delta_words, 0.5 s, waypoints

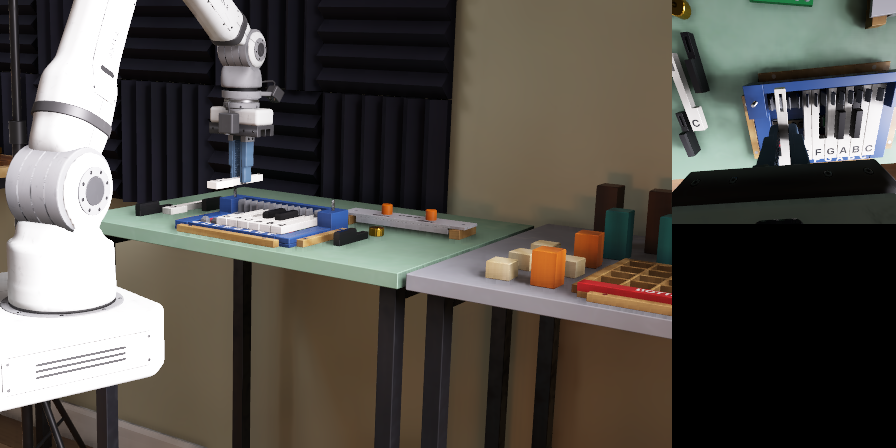R -165 250 1784, 0 100 -1, 83 0 -56, 11. Base. Camera 1119, 0 18 98, 100 -3 0

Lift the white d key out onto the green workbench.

R away 100 ccw 1 close 3
